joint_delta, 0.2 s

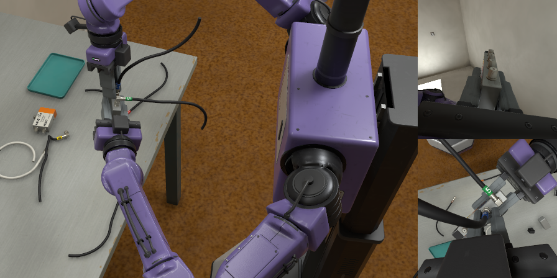R joints 126 15 71 78 -17 -101 -80, 504 4 1154, -4 16 -99, 22 96 15, 15. L joints 73 57 97 117 5 -15 -114, 506 3 1109, 31 -95 0, 92 30 26, 24. Torso joints 764. Camera 231 833 2049, 4 -63 -78, -99 -11 4

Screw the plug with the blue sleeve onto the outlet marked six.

R499502500502501502501500 L499500502500501500500476
